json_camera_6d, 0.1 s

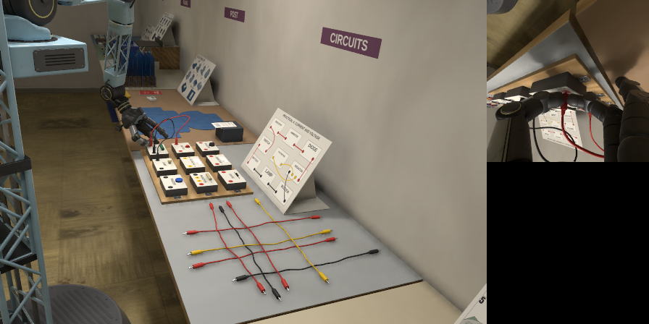R -414 -85 1790, 58 81 9, 28 -30 91, 3, tips 0 -18 159, 30 94 176, 0 8 159, -30 94 177. Base. Camera 712, 8 -92 -39
{"arm": {"position": [-0.414, -0.085, 1.790], "rotation": [-0.768, 0.499, 0.401, 0.281, -0.300, 0.912], "gripper": 0.003, "thumb": [0.000, -0.018, 0.159], "index": [0.030, 0.094, 0.176], "middle": [0.000, 0.008, 0.159], "ring": [-0.030, 0.094, 0.177]}, "base": [0.000, 0.000, 0.000]}

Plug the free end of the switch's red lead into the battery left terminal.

{"arm": {"position": [-0.414, -0.082, 1.791], "rotation": [-0.769, 0.497, 0.402, 0.282, -0.301, 0.911], "gripper": 0.001, "thumb": [0.000, -0.019, 0.159], "index": [0.030, 0.094, 0.177], "middle": [0.000, 0.008, 0.160], "ring": [-0.030, 0.094, 0.176]}, "base": [0.000, 0.000, 0.000]}
